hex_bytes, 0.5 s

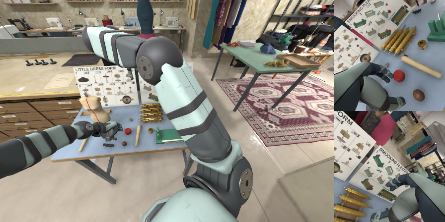R -157 273 523, 2 100 1, 28 -1 96, 61, tips 12 2 104, 20 75 105, 6 76 105, -9 34 55. L -267 526 332, 13 99 -1, -16 1 -99, 44, tips 13 -11 104, 20 -68 105, 5 -68 105, -9 -34 55. Base. Head -44 46. Camera 617, 0 72 69, 100 0 0

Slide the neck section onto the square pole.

7F68047FF8008008003E58008008008008008008008008008008008008027FB8018008008007458008008008008008008008008008008008007F38004BC800800
